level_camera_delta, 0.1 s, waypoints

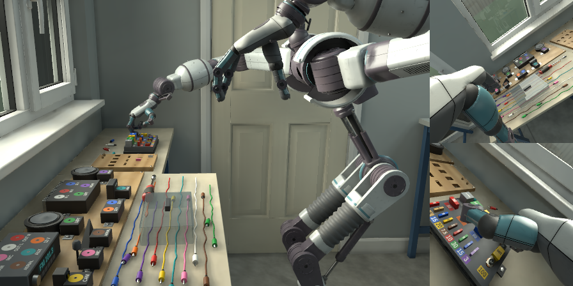R -345 445 1891, -2 100 -2, -93 -3 -38, 0, tips 116 60 78, 26 82 138, 9 54 93. L 85 119 920, 0 100 0, 100 0 -1, 119, tips 22 14 152, 30 -130 154, 6 -130 154. Base. Camera 487, 0 25 97, 100 0 0

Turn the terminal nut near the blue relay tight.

R505502498500539500501t500500500i501495498m500500500 L500499501500499500500 B500500499
